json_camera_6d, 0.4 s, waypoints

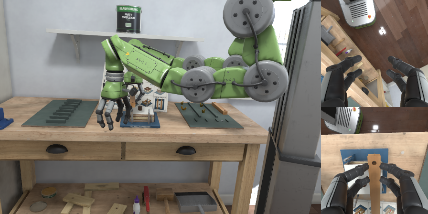R -139 -31 1257, -5 96 26, -99 -3 -11, 21, tips 18 -18 145, 18 19 145, -18 19 145, -18 -18 145. L -162 53 888, -6 96 28, -51 21 -83, 60, tips 18 38 147, 18 -38 147, -18 -38 146, -18 38 146. Base. Camera 1323, 6 -96 -27
{"right": {"position": [-0.139, -0.031, 1.257], "rotation": [0.097, 0.268, -0.959, -0.994, -0.027, -0.108], "gripper": 0.021, "thumb": [0.018, -0.018, 0.145], "index": [0.018, 0.019, 0.145], "middle": [-0.018, 0.019, 0.145], "ring": [-0.018, -0.018, 0.145]}, "left": {"position": [-0.162, 0.053, 0.888], "rotation": [0.858, 0.190, -0.478, -0.510, 0.208, -0.834], "gripper": 0.060, "thumb": [0.018, 0.038, 0.147], "index": [0.018, -0.038, 0.147], "middle": [-0.018, -0.038, 0.146], "ring": [-0.018, 0.038, 0.146]}, "base": [0.000, 0.000, 0.000]}

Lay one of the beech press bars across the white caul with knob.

{"right": {"position": [-0.140, -0.026, 1.259], "rotation": [0.098, 0.269, -0.958, -0.993, -0.032, -0.111], "gripper": 0.006, "thumb": [0.018, 0.013, 0.128], "index": [0.018, -0.024, 0.118], "middle": [-0.018, -0.024, 0.118], "ring": [-0.018, 0.025, 0.118]}, "left": {"position": [-0.162, 0.053, 0.888], "rotation": [0.858, 0.190, -0.477, -0.510, 0.208, -0.834], "gripper": 0.060, "thumb": [0.018, 0.038, 0.147], "index": [0.018, -0.038, 0.146], "middle": [-0.018, -0.038, 0.146], "ring": [-0.018, 0.038, 0.146]}, "base": [0.000, 0.000, 0.000]}
